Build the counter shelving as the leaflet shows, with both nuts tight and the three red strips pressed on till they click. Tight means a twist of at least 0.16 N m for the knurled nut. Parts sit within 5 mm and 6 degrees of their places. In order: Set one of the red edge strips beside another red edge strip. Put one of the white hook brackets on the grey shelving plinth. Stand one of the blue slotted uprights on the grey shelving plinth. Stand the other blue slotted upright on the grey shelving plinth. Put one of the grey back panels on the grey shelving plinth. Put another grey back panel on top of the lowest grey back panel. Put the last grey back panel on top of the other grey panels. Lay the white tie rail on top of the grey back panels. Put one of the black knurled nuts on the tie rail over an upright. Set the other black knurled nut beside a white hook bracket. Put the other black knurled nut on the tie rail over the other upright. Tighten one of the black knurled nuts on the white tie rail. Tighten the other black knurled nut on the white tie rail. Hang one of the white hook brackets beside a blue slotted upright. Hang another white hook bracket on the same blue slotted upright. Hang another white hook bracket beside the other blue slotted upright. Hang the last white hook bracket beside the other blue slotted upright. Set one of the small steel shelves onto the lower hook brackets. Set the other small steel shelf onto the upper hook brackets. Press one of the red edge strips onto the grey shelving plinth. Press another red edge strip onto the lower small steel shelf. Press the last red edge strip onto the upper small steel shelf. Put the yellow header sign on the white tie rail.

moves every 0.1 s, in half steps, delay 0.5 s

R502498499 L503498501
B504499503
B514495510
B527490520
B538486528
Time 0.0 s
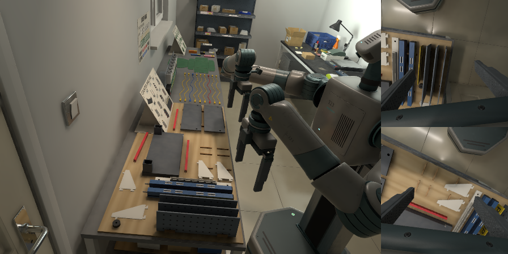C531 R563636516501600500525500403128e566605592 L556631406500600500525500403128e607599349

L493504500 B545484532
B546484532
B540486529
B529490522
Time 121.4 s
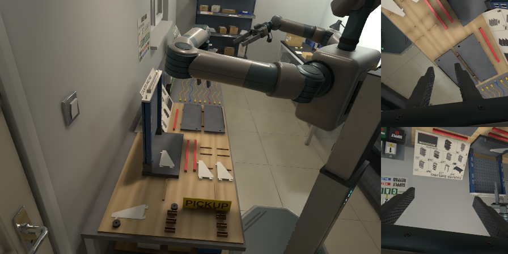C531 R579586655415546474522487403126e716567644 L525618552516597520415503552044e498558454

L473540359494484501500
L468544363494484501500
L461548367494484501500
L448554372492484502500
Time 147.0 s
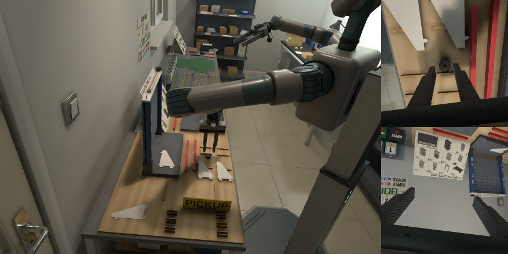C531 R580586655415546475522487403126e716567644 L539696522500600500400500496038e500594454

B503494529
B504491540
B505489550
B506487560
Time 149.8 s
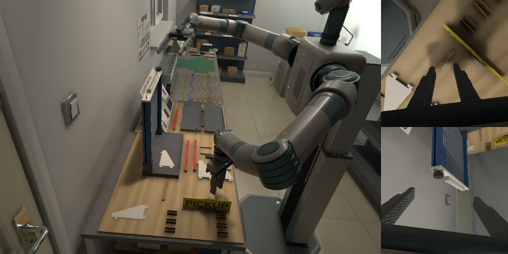C531 R476587575458547422583487447126e583567663 L541696452501600500432500427038e562594376

hold
hold
hold
hold
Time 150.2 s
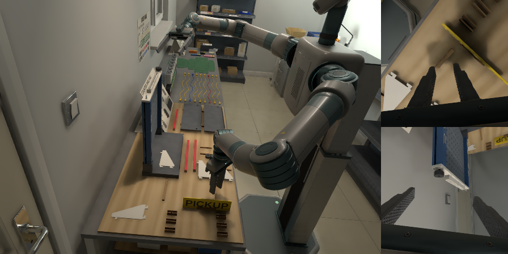C531 R477585575457546422584487447126e582567664 L542695451500600500432500427038e561594376

hold
hold
hold
R498504492512494497492 L499496545500514500505
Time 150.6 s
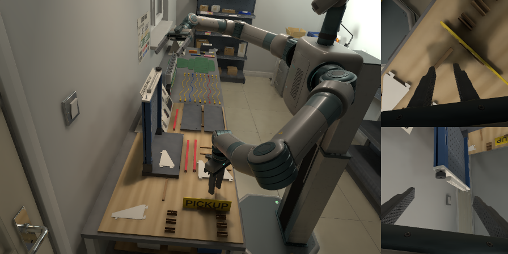C531 R476587575458547422584487447126e581567663 L541696452500600500432500427038e561594376

R496508486526490493483 L498492590500528500503
R491510482537486492500 L497488630500542500500
R489514481542484489490 L494488641500546500500e406514622
R488514484542484489500 L495488643500546500500e411512631
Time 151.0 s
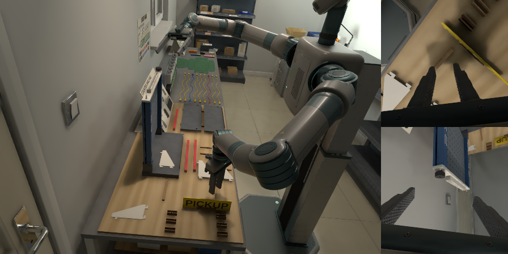C531 R476586575458547422584487447126e581567663 L541696452500600500432500427038e561594376

R491512482542484489491 L498488644501546502503e419508636
R492510484543484490500 L500488643500546500500e427506638
R491508482545484489490 L498488644501546502500e435502640
R490510483545484489500 L496488645501546502500
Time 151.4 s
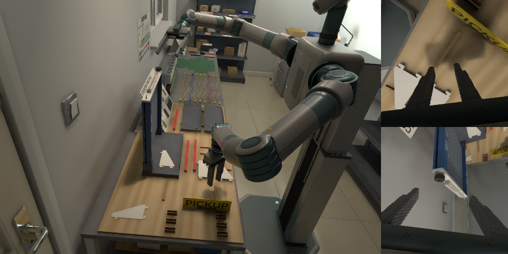C531 R475588573464558427586491450099e577563660 L541695465500600500421500438041e553596385

R490510483544484487491 L496488645502546499504
R490510483542484489500 L495488643502546499500
R491508485542484489490 L497488635502542499500
R491508485543484490500 L499490599501532502500
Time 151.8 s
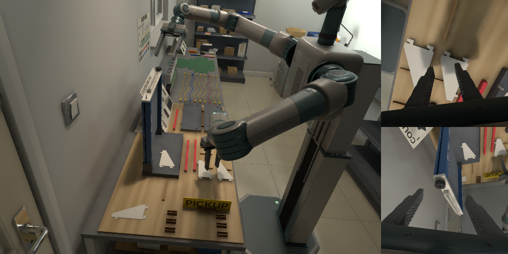C531 R473590570474575440590496457080e567555651 L540693489500600499408500461044e539598406

R491506485543484490490
R490506483543484490500
R490504483543484490491
R488504484543482490500
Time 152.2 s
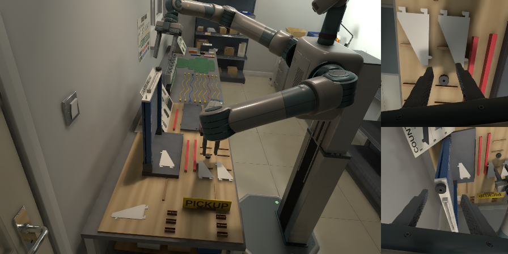C531 R471592568485589457594499465061e557546638 L539692512501600499401501486048e531598429

R489504486540484490500
R495502491530488491500
R499500494
hold
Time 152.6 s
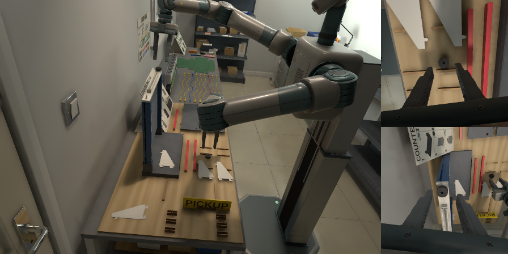C531 R469594566493597478597501474042e549540623 L538691522500600499400500496048e529598442

R503498501503500501500
hold
hold
hold
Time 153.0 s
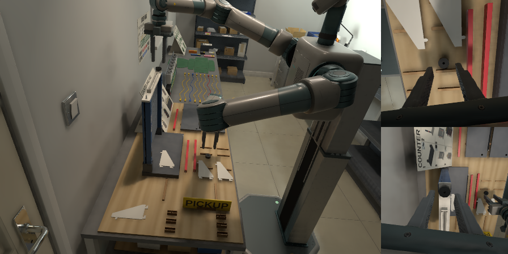C531 R467595564500600498599499483042e543537606 L538691522500600500400500496048e529598442

hold
R505498497
L501498497
hold
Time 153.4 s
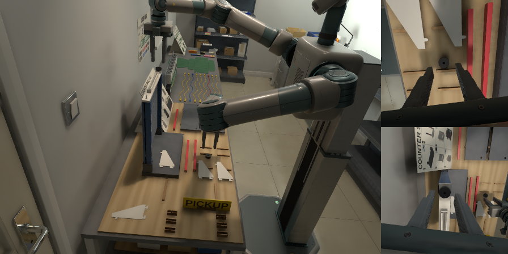C531 R467595564500600500599500483042e542536604 L538691522500600500400500496048e529598442

R503496498
hold
hold
L505538501
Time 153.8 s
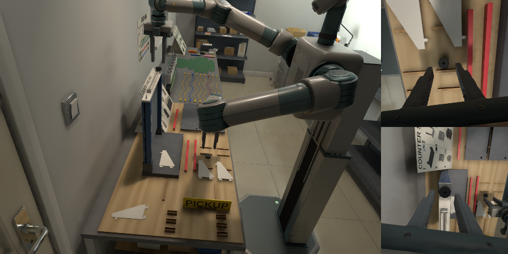C531 R467595564500600500599500483042e542536604 L538691522500600500400500496048e529598442

L507576503e512546512
L508596502
L504586502
L503554501
L502526499
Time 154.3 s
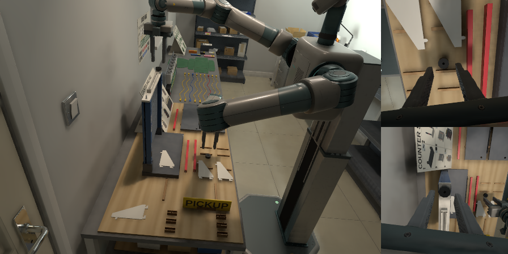C531 R467595564500600500599500483042e542536604 L538691521500600500400500496048e529598441

hold
L502500499500500500460
L502500499500500500460
L502498499500500500460
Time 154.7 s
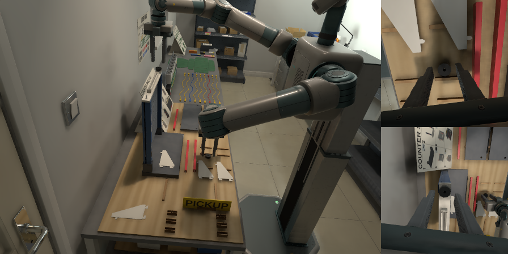C531 R467595564500600500599500483042e542536604 L539705522500600499400500496048e531606443

L502498499500500500490
L502494499500500500490
L502474499500500500490
L502450499
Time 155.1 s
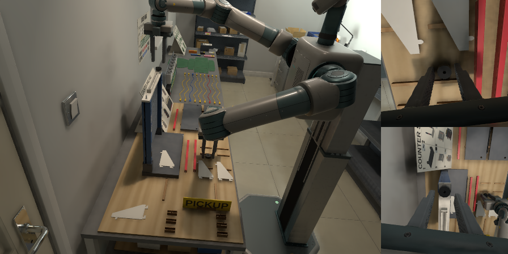C531 R467595564500600500599500483042e542536604 L539707522500600500400500496030e531608444

L502432499
L502428499
L503446501
L502470499500500500500
hold
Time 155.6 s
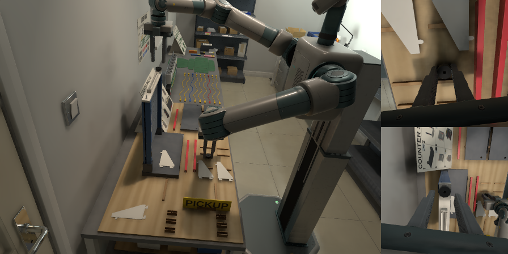C531 R467595564500600500599500483042e542536604 L539706522500600500400500496028e531608444

hold
hold
R503498498500454500500 L480458486500490500500e494470483
R503498498500410500500 L459420475500482500500e490442464
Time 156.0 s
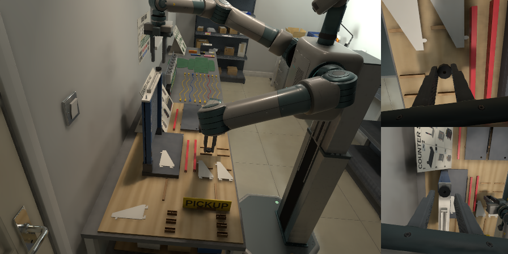C531 R467595564500600500599500483042e542536604 L539696522500600500400500496028e529602442

R503498498500372500500 L439386465500474500500e488418449
R503498498500360500500 L434378460500472500500
R502500499500356500500 L432376461500472500500
R503498501500354500500 L432374461500472500500
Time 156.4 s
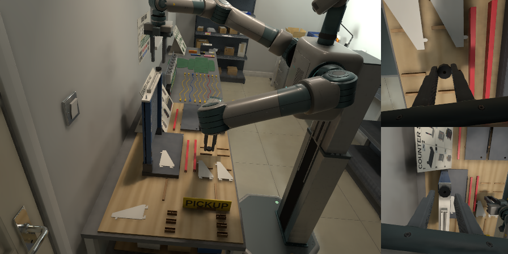C531 R467595564500600500599500483042e542536604 L539695522500600500400500496028e529601442

R503498501500354500500 L434376460500472500500
R504498500500354500500 L434374460499472498500
R503498498500354500500 L434376460500472500500e504424465
R504498500500354500500e493510492 L433374459500470500500e507422470
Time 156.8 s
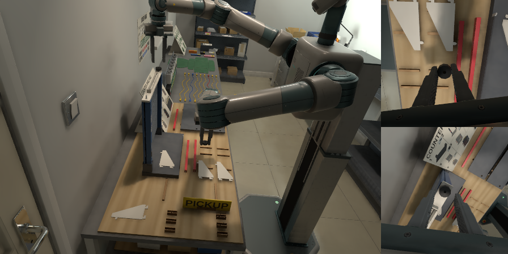C531 R467595563500600500592500540042e542538604 L531680517500600500401500485028e528590435

R503498501500354500500 L432374461500470500500
R503498501500354500500 L434374460500470500500
R503498501500354500500 L434374460500472500500
R504498500500354500500 L432376461498472501500
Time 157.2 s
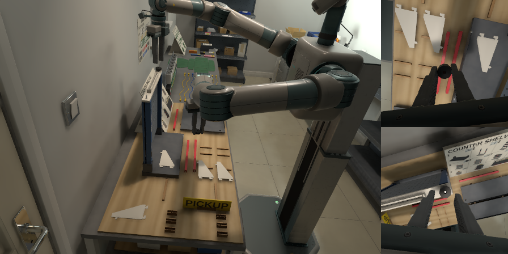C531 R467595564500600500534500594042e541540605 L519660511500600500405500469028e528578428

R504498500500354500500 L432376461498472501500e510434497
R504498500500354500500 L434376460498472501500e510432501
R503498501500356500500 L434374460500472500500
R504498500500356500500 L434374460500472500500
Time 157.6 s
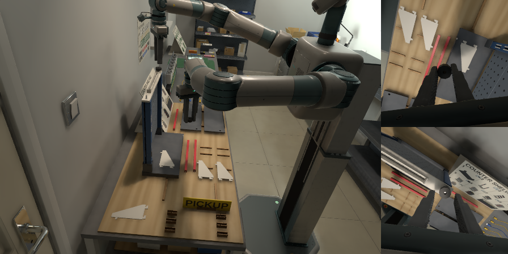C531 R467595564500600500454500589042e541541605 L508640505500600501411501454028e529565422

R503498498502354499500 L432376461500470500500
R502498499502354499500 L430380461498472501500
R502498499502354499500 L418404461498474501500
R503500501500354500500 L404438457498478501500e493474551
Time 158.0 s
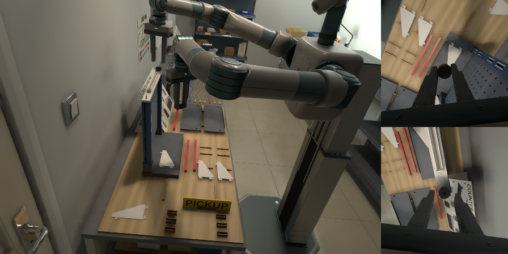C531 R467595564500600500404500527042e540543605 L497620498500600500420500440028e531555420

R504498500500354500500 L395494461498484501500e486504555
R503500501500354500500 L395538465499484503500e479526557
R503498501502354499500 L424548478499452503500e482530544
R503498501502362499500 L458534485498410504500e489516528
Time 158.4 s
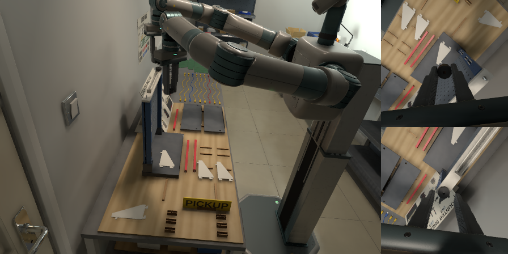C531 R467595563500600500414500449042e540544605 L485600492501600501431501428028e533545422

R504496500500400500500 L487512494498378504500e495504515
R506496499500444500500 L501502497499362503500e498498508
L504498500500358500500
L503498501500358500500
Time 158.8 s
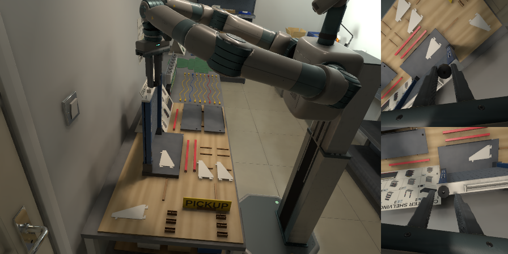C531 R467595563500600500469500405042e540546605 L471594486502600501438501422028e531543429

L503500501500358500500e498494513
L503500501500358500500
L504498500500356500500
L504498500500356500500e502492511
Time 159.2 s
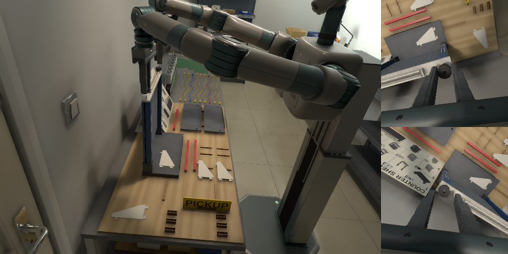C531 R467595564500600500540500408042e539546605 L464599484500600500491500400028e530544431

L504498500500356500500
L503498501500356500500
L503498501501356502500
L503498501501364502500e501492509
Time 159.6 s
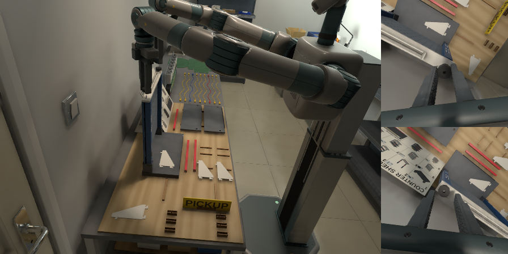C531 R467595563500600500542500409042e539546605 L463600484500600500565500424028e531543432

L503498498501402502500
L503498498500444500500
hold
hold
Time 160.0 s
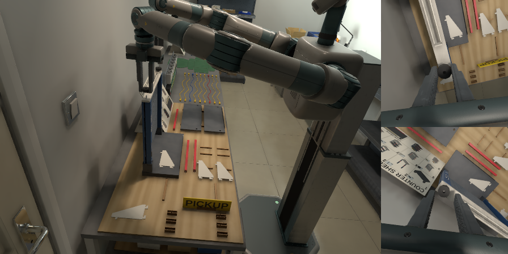C531 R467595564500600500542500409042e539546605 L464600484500600500600500495028e531541432

hold
hold
hold
hold
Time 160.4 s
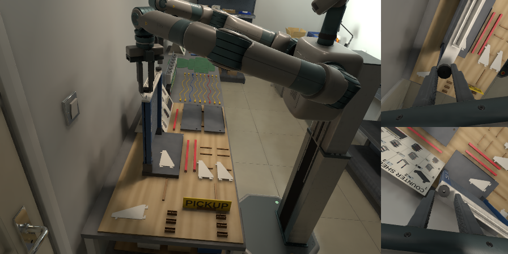C531 R467595563500600500542500409042e539546605 L464600484500600500585500553028e532539432

R505498501 L505496501
hold
L505496501
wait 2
R503498501
hold
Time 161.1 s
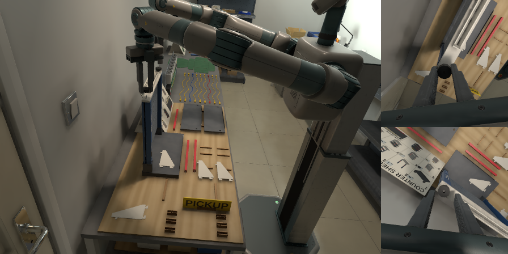C531 R467595563500600500542500409042e539546605 L464600484500600500583500556028e532539432

L504504500
L504516500
L505524497
L503524498
L503520498
L504518500
L504516500
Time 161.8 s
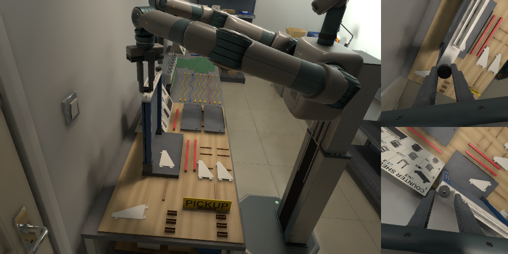C531 R467595564500600500542500409042e539546605 L464600484500600500583500556028e532539432

hold
hold
hold
L502506499
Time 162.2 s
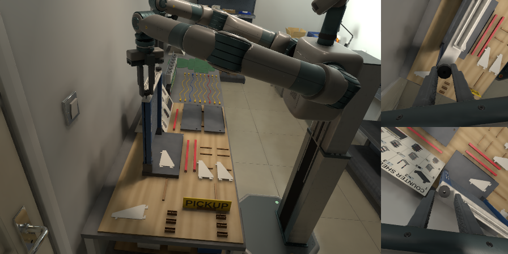C531 R467595564500600500542500409042e539546605 L464603484500600500583500556028e532541431

L503494498
L503482498
L503472498
L504472500
